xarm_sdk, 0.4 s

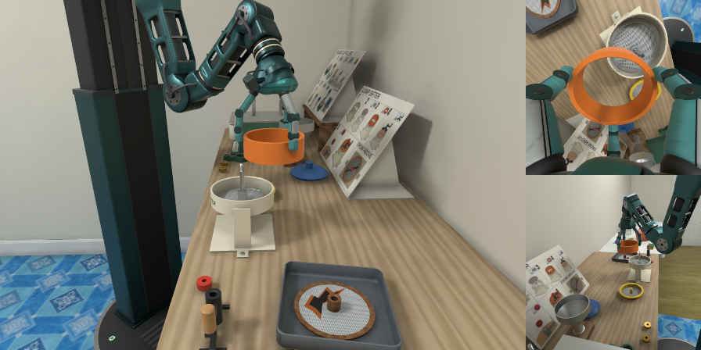R 439 3 227, 1 1 -100, -93 37 -1, 123, tips 0 -71 154, 60 35 153, -60 35 153. Base. Camera 845 -573 412, -56 74 -36, 80 60 0
arm.set_servo_cartesian([438.6, 3.2, 227.4, -179.5, 0.6, -111.6])
arm.set_gripper_position(709)
arm.move_thumb(0.0, -70.9, 154.0)
arm.move_index(60.1, 34.7, 152.8)
arm.move_middle(-60.3, 34.8, 152.9)
base.move(0.0, 0.0, 0.0)

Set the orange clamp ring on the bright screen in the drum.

arm.set_servo_cartesian([395.1, -52.1, 204.6, -180.0, 0.2, -121.5])
arm.set_gripper_position(623)
arm.move_thumb(0.0, -50.4, 155.3)
arm.move_index(29.1, 15.7, 151.8)
arm.move_middle(-29.3, 15.8, 151.9)
base.move(0.1, 0.0, 0.0)
